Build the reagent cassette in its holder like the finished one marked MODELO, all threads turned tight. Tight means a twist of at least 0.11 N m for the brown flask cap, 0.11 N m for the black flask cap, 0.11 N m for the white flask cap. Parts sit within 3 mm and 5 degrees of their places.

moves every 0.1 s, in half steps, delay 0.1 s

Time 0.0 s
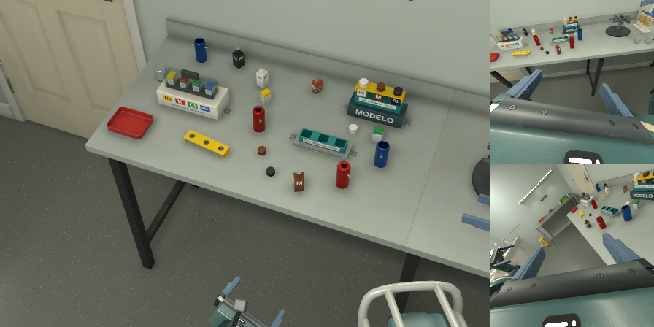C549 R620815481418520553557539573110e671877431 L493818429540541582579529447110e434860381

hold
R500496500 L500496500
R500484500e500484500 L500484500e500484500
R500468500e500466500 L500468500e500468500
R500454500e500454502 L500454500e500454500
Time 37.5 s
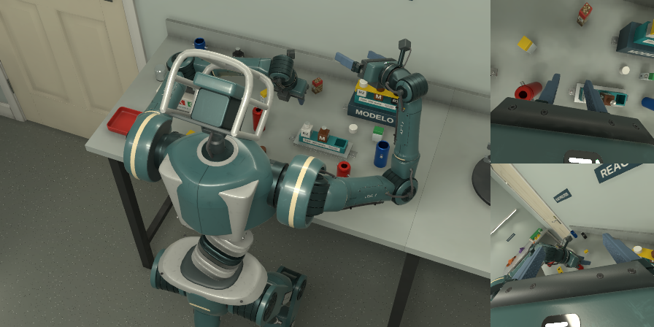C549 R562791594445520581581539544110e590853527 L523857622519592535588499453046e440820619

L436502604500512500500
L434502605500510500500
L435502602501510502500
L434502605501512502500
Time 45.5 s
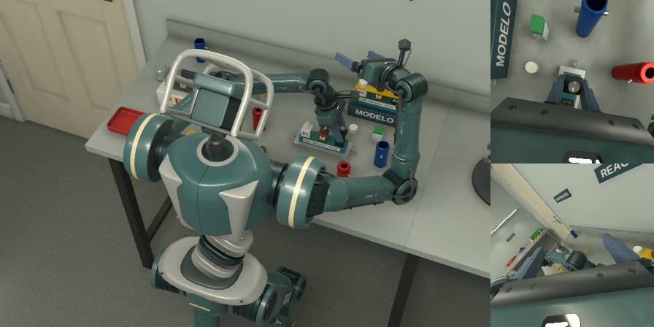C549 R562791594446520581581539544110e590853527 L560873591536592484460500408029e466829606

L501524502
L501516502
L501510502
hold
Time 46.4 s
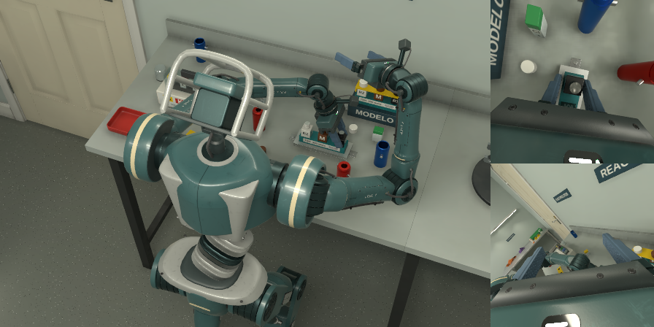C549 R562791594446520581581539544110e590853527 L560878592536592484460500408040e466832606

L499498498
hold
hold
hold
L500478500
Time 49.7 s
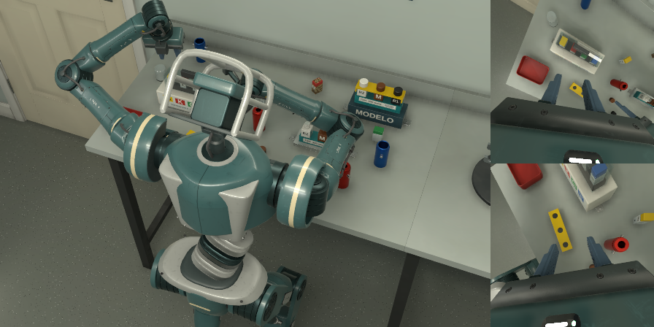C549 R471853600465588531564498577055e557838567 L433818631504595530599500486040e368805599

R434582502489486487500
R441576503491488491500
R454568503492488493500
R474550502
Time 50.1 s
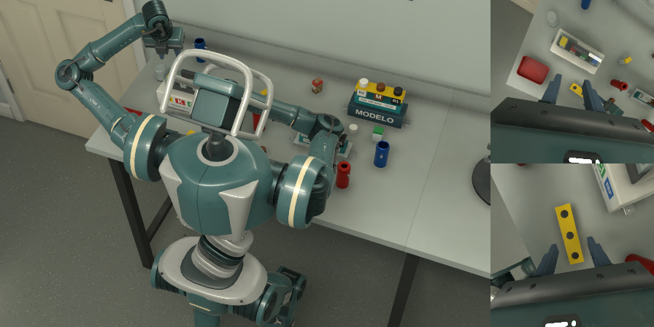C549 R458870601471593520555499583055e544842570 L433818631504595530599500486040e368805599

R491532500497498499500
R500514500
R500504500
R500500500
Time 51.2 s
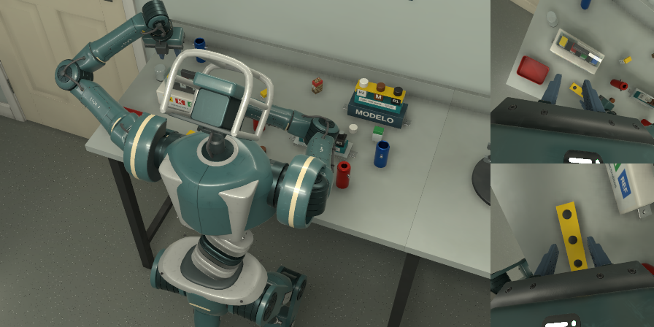C549 R455877601471594518554500584055e541845570 L433818631504595530599500486040e368805599

R489538505e493518495
R489532505e494512496
R494524505
hold
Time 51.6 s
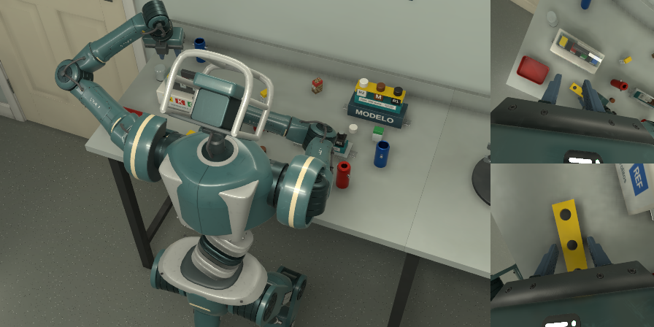C549 R454885602471594518553499585055e540849569 L433818631504595530599500486040e368805599

hold
R500500500500500500479
hold
hold
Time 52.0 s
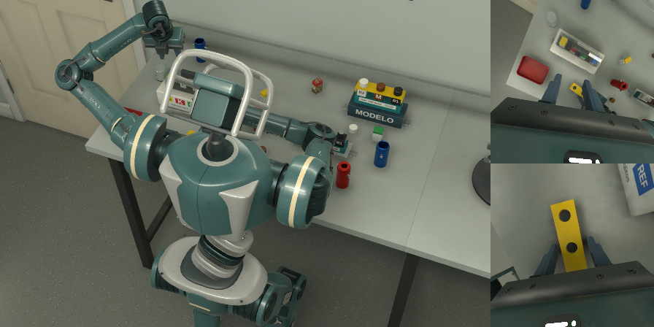C549 R453886602471594519553499585054e539850569 L433818631504595530599500486040e368805599

hold
hold
hold
R500500500500500500495
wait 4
R502478499
R508456498
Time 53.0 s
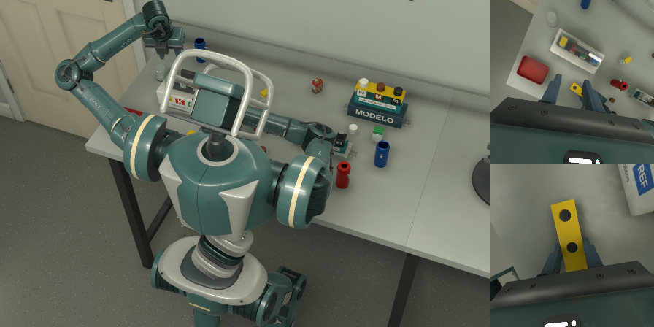C549 R453886602471594518553499585038e539850569 L433818631504595530599500486040e368805599

R535438494
R566434489500498500500
R590442488500494500500
R605458486500494500500
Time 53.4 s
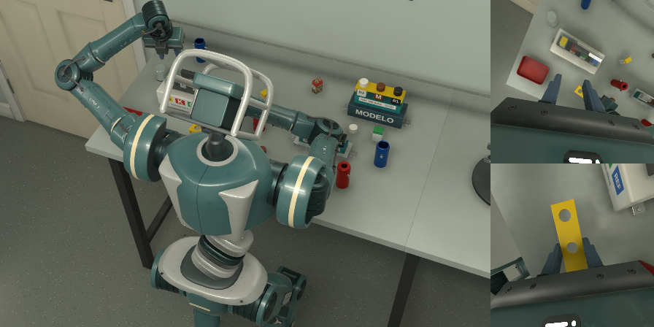C549 R461874601471594519552499585038e546845569 L433818631504595530599500486040e368805599

R613472484498494501500
R616480482497494499500
R616484482499494498500
R616486482499494498500
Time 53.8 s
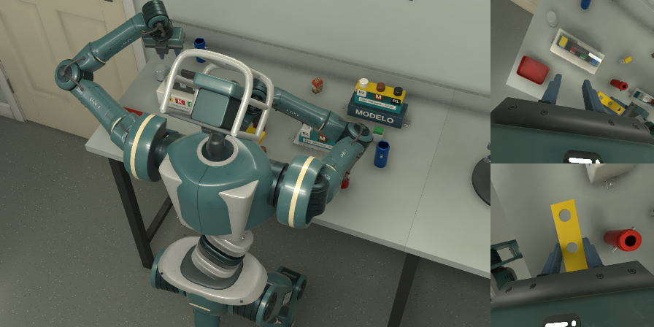C549 R485867598470594517549500587038e566843561 L433818631504595530599500486040e368805599

R614488483500494500500
R614486483500494500500e570500425
R614486483499494498500
R612488482499494498500
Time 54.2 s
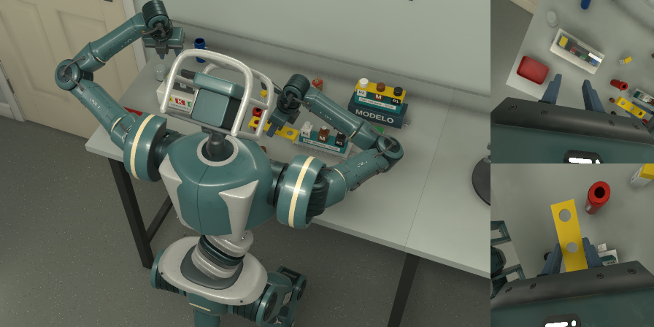C549 R510864594469594516545500589038e584842545 L433818631504595530599500486040e368805599

R608488484
R602490485500496500500
R581494488
R561500492499496498500
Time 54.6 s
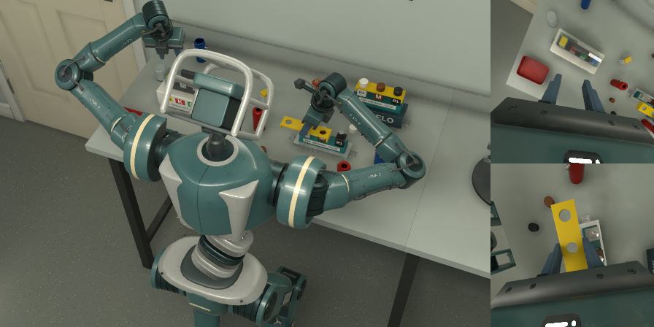C549 R533861591469594515541500591038e595839529 L433818631504595530599500486040e368805599

R531510496
R511518499
R500514500
hold
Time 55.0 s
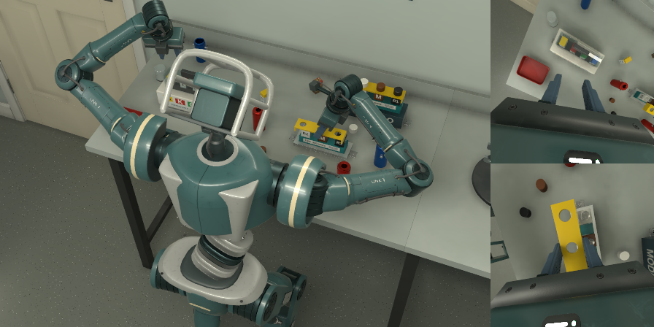C549 R542863589469594514540500592038e597839523 L433818631504595530599500486040e368805599

hold
hold
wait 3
R506500513
R513500525499500503500
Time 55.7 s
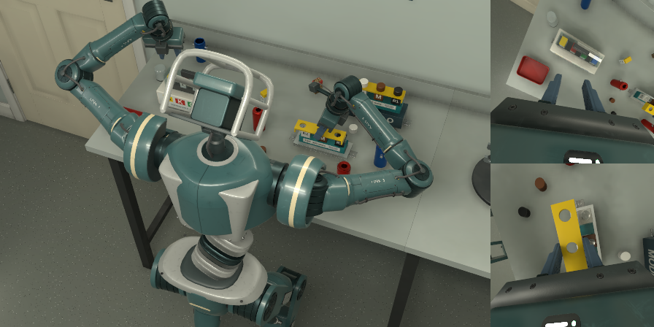C549 R542864590469594514540500592038e597839523 L433818631504595530599500486040e368805599

R514502529
R513502525
R510500520
R508500516
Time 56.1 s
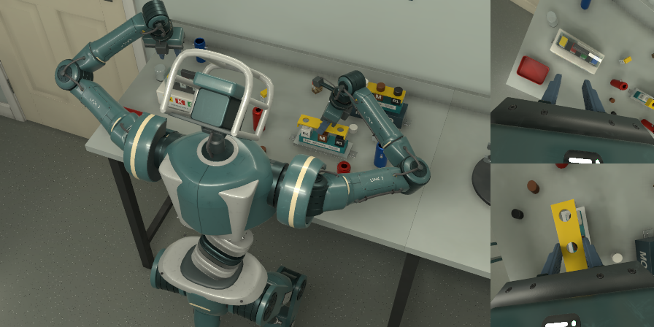C549 R544864595468594513540501592038e596839526 L433818631504595530599500486040e368805599

R506500513
R504500507
R502508504
R501516502
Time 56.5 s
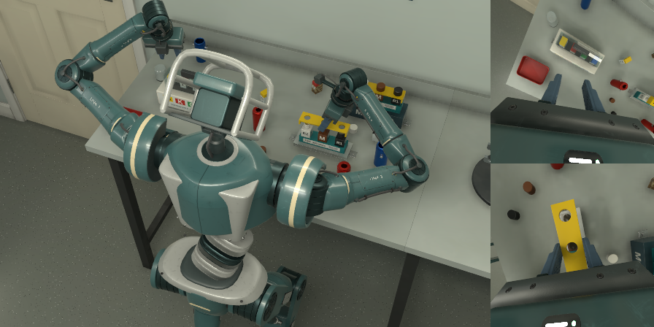C549 R546864598468594513540501592038e595839527 L433818631504595530599500486040e368805599

R500520500
R499520498
R499520498
R500520500
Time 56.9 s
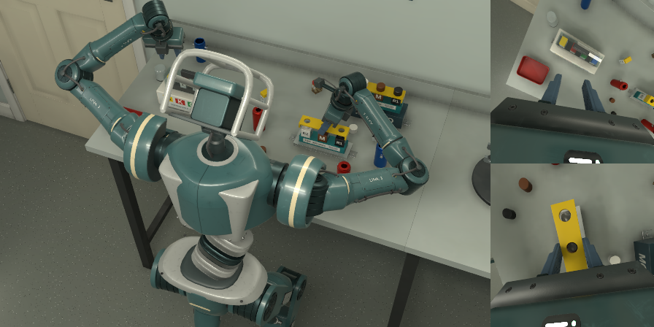C549 R545868597468594513540501592038e595841526 L433818631504595530599500486040e368805599

R501520502
R500520500
R500516500
R500512500
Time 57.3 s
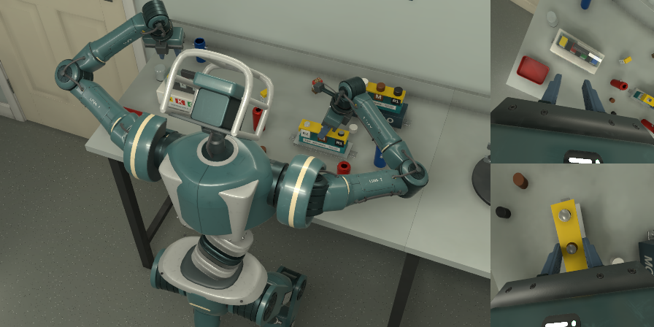C549 R545873597468594513540501592038e595843525 L433818631504595530599500486040e368805599

hold
R500504500
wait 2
R500504500500500500512
hold
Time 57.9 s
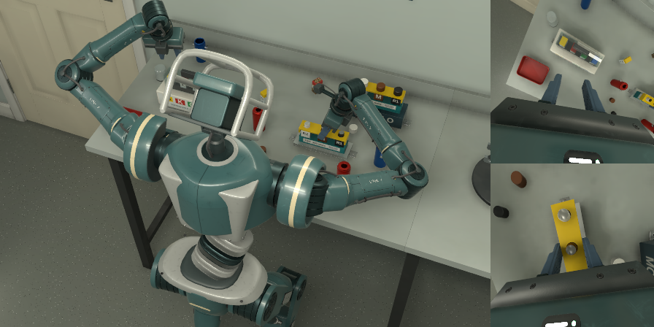C549 R546873598468594513540500592038e595843525 L433818631504595530599500486040e368805599

hold
hold
hold
hold
R500480500500502500500 L516512492497496499500
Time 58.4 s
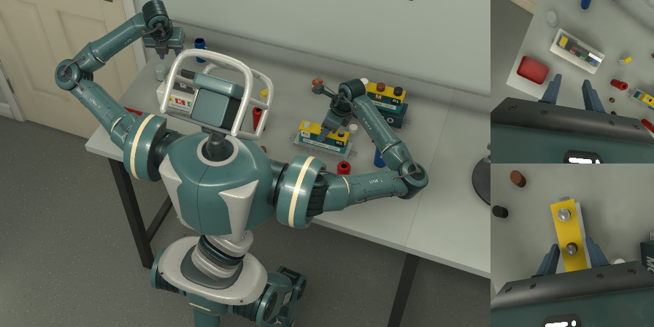C549 R546874598468594513540500592050e595843525 L433818631504595530599500486040e368805599

R502458495498506501500 L535528480495490498500
R512444479495522498500 L558548469493484495500
R522438460488544495500 L575562458493480490500
R533438441485564492500 L586568453493478486500e537500529
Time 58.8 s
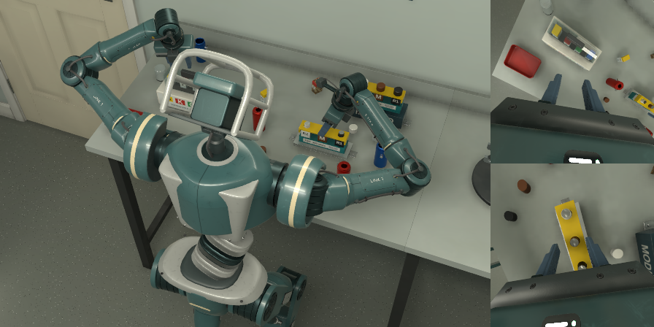C549 R547865594471595514551503586050e596840525 L443826626505596527600497495040e372805602

R540440428484578490500 L588570452495476480500e538502528
R543444420486586489500 L591570450496476478500e545508531
R543448420489588492500e521448436 L592570452496478478500e554512536
R544454422492588493500e518444428 L590570453492478484500
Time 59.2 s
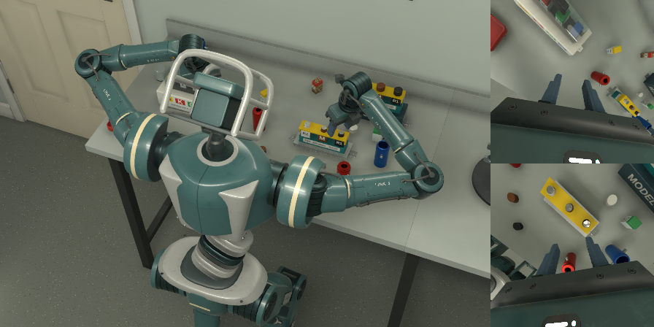C549 R556852579487598517590504543050e601832515 L462841615513596525598483512040e381806609

R544454422496590493500e512454427 L589572449485476492500
R544454422501590493500e505462430 L584572449479474502500
R544454422505588493500e500470428 L581572448476474510500
R541456426508582494500 L576572451474476515500
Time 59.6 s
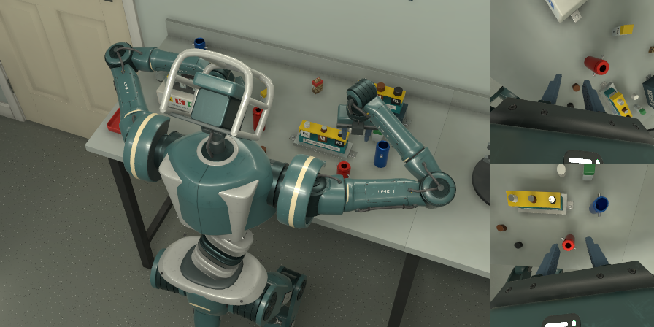C549 R566841562505598519597499477050e604821499 L481857604512598516593483532040e400808618

R537462435509574496500 L571570453477478516500
R527472451508554498500 L562570462484482513500
R518480469505536497500 L550566470489486505500
R508490485504518498500 L528550484494492501500
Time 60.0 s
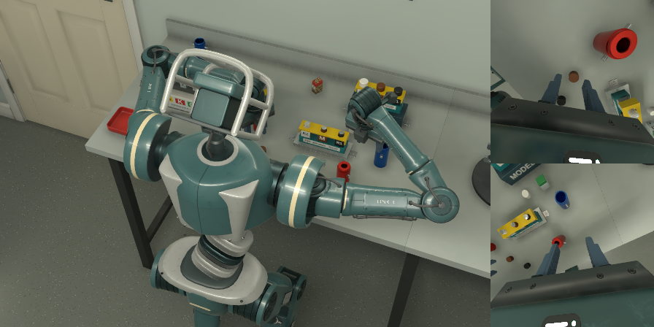C549 R573834549518596521576500435050e602817485 L496873595500600502588499547040e424815622

L509534496
L502518499
hold
hold
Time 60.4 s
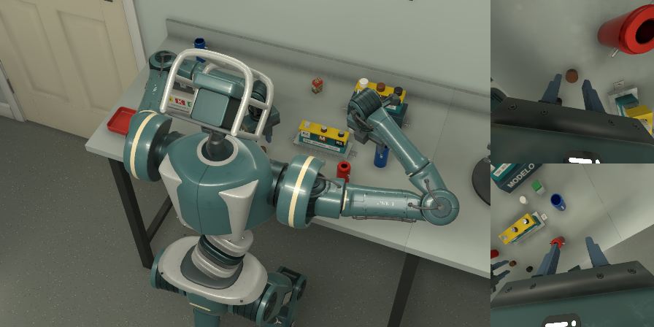C549 R573833548519596521572500431050e602817484 L498879593500600500587500550040e429820621

hold
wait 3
L499518498
L499536498
L501540497500498500500
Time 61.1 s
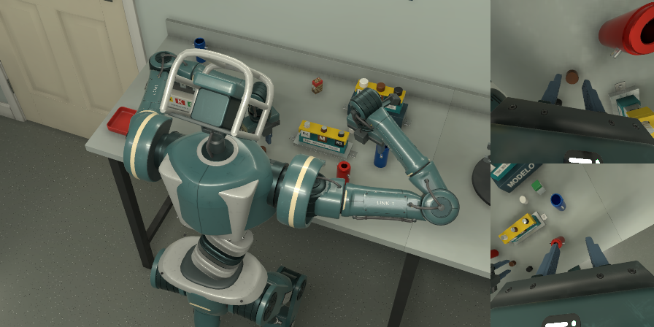C549 R573833548519596521573500431050e602817484 L498882593500600500587500549040e428821621

L502534499
L500520500
hold
hold
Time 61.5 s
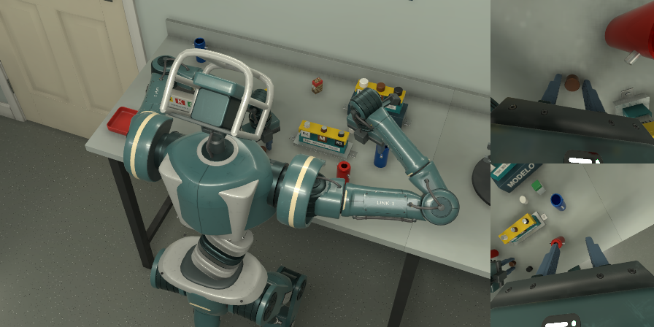C549 R573833548519596521573500431050e602817484 L498887593500600500586500550040e429825621

L500500500500500500482
hold
hold
hold
hold
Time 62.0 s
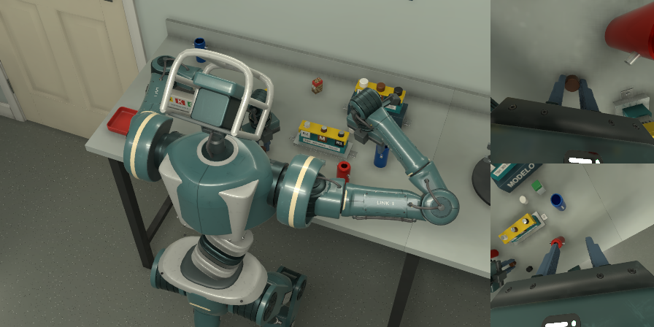C549 R573833548519596521573500431050e602817484 L498887593500600500586500550026e429825621

hold
L504478498500500500495
L512454501502498499500
L540436504505488493500
L569428508506480486500
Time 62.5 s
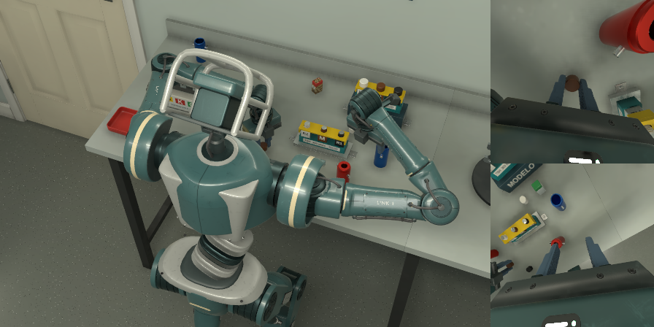C549 R573833548519596521573500431050e602817484 L500881593501600501586499552026e430822621

L591428508506474481500
L601434510506472481500
L603440509501470493500
L602444507492468506500
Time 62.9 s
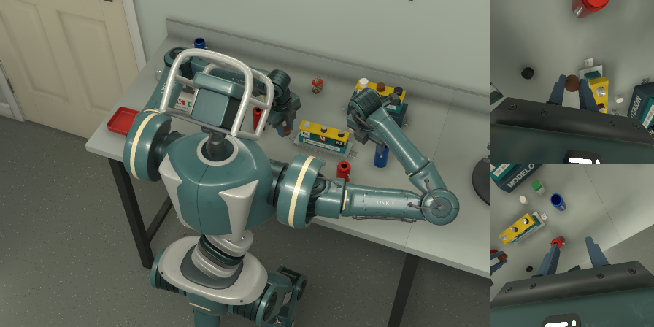C549 R573833548519596521573500431050e602817484 L520866595512599507573487567026e441816619

L597450507489470514500
L590456506490472516500
L576472504496476509500
L563492504499480503500
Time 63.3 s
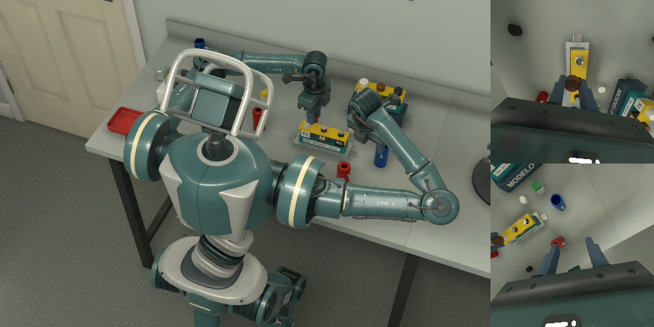C549 R573833548519596521573500431050e602817484 L540856596500600500557500582026e464809608

L537510506500488500500
L513522503
L501518502
hold
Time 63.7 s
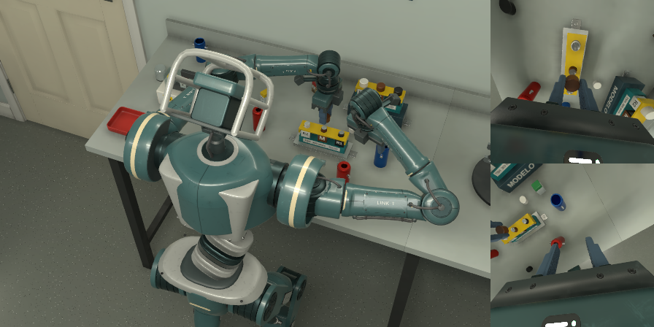C549 R573833548519596521573500431050e602817484 L547858597500600500551500586026e472809601

hold
hold
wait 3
L497502499500490500500
L496504500500478500500
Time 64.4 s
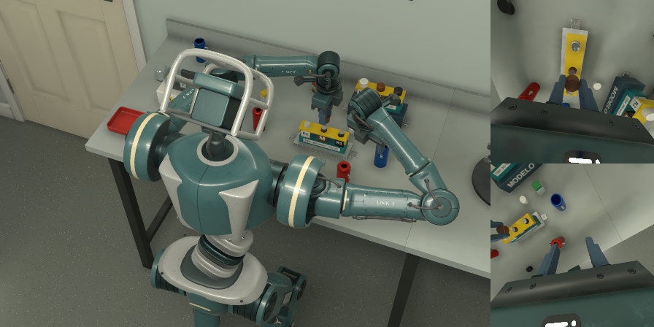C549 R573833548519596521573500431050e602817484 L547858597500600500550500587026e472810602

L496504500500480500500
L498504501500488500500
L500514500500494500500
L500524500
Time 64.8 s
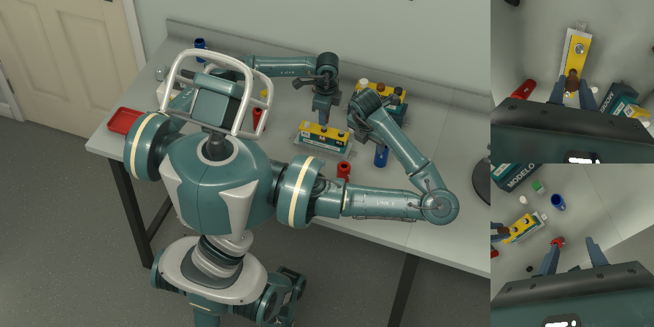C549 R573833548519596521573500431050e602817484 L546859597500600500539500592026e472810602

L500530500
L500530500
L500526500
L500520500
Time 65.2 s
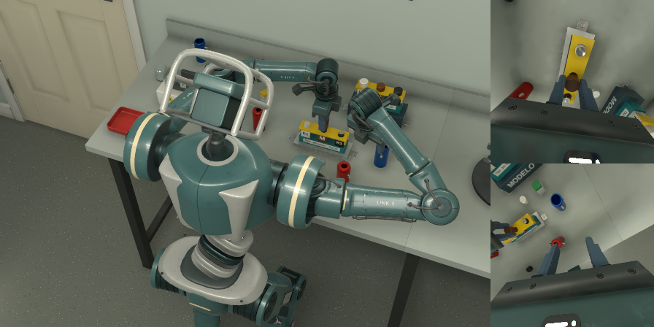C549 R573833548519596521573500431050e602817484 L546865597500600500538500592026e471813603

L500516500
L500514500
L500510500
L500506500
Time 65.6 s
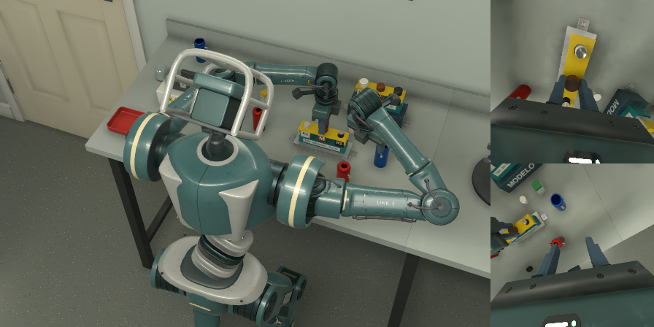C549 R573833548519596521573500431050e602817484 L546869597500600500538500592026e471815603

hold
hold
L501506502500544500500
L501504502501590502500
L501504502501608502500
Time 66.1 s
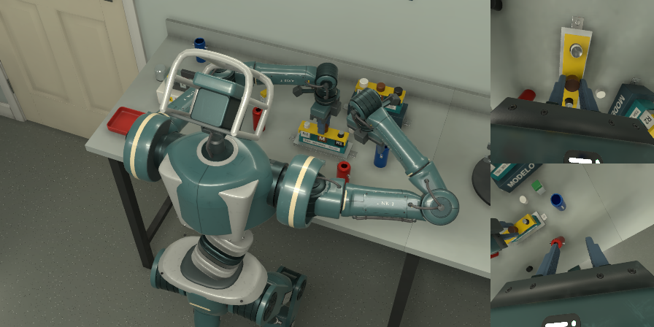C549 R573833548519596521573500431050e602817484 L546869597500600500558500582026e471815603

L501504502500612500500
L501504502500612500500
L501504502500612500500
L501504502503610501500
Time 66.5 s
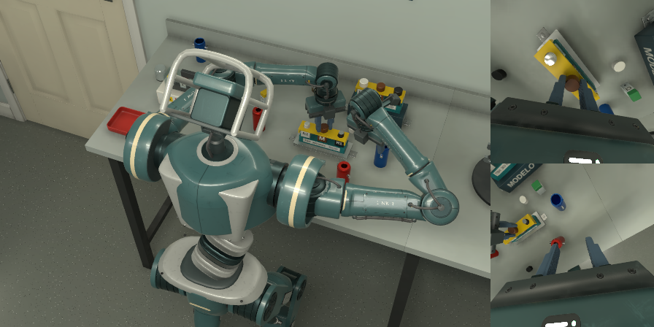C549 R573833548519596521573500431050e602817484 L546869597500600500599500513026e472815603

L501504502503610501500
L502504499501612502500
L502504499500612500500
L502504499500612500500
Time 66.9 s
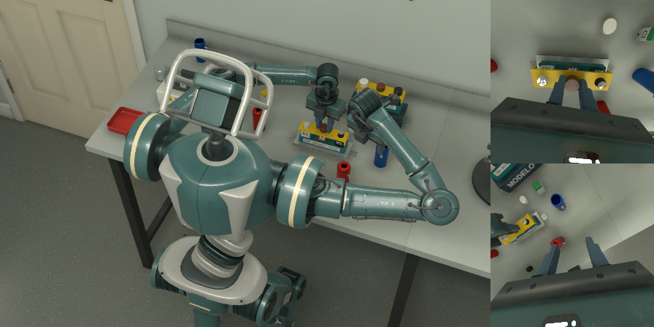C549 R573833548519596521573500431050e602817484 L547869597500600500577500437026e472815603

L500504500501612502500
L502504499501612502500
L500504500501610502500
L500504500500612500500
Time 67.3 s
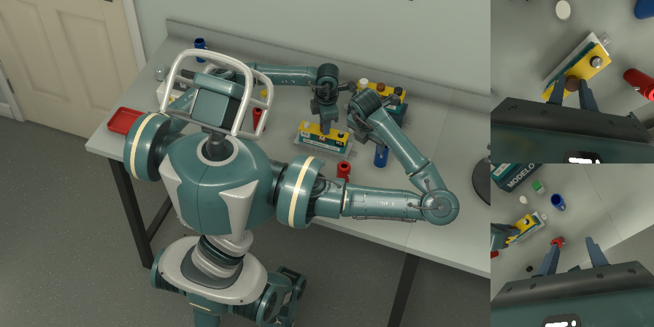C549 R573833548519596521573500431050e602817484 L547869597500600500506500400026e472815603

L499504498500612500500
L499504498501612502500
L499504498501612502500
L500504500501612502500
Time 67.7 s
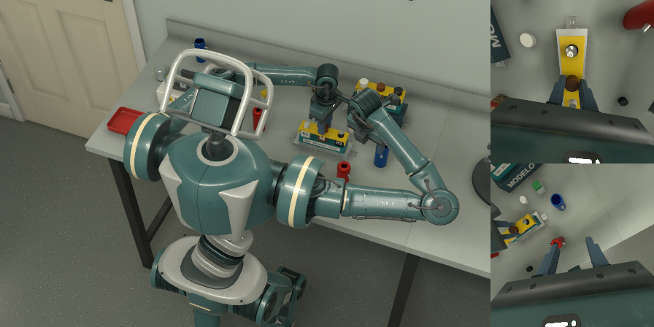C549 R573833548519596521573500431050e602817484 L547869597500600500431500428026e472816603

L498504501501610502500
L498504501501612502500
L498504501501612502500
L498502501501610502500
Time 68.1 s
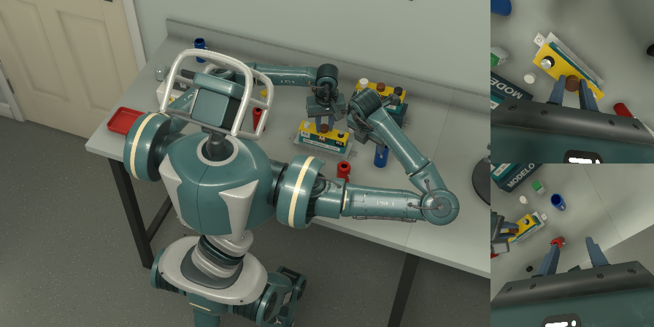C549 R573833548519596521573500431050e602817484 L546869597500600500400500502026e472816603

L498502501501612502500
L498502501500612500500
L498502501500612500500
L498502501501610502500
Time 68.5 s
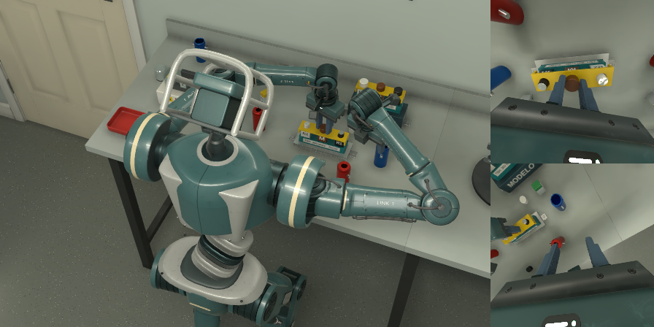C549 R573833548519596521573500431050e602817484 L546869597501600500434500575026e471816603

L498502501501602502500
L498502501501564502500
L500502500500524500500
hold
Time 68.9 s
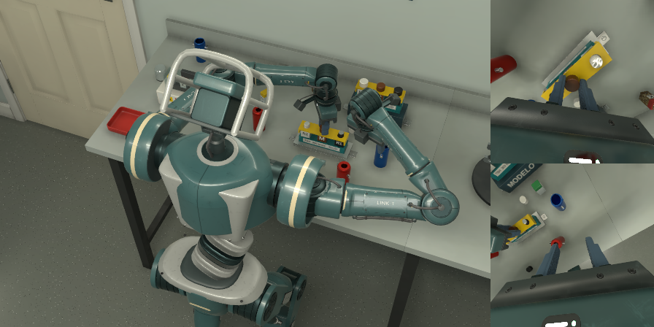C549 R573833548519596521573500431050e602817484 L546869597500600500486500599026e471816603

hold
L500502500500498500510
L500502500500498500508
hold
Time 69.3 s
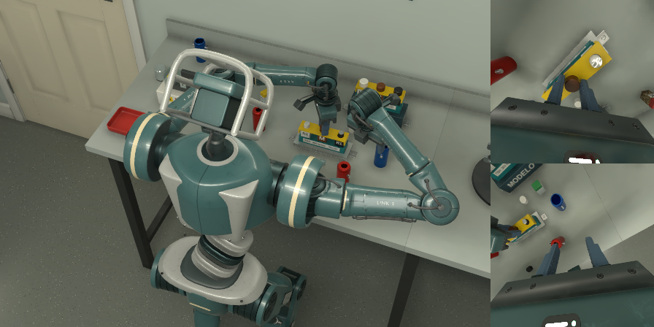C549 R573833548519596521573500431050e602817484 L546870597500600500487500599033e471816603

L500500500500500500500
L500498500500492500500
L503498501500452500500
L503498501500410500500
L503500501500390500500
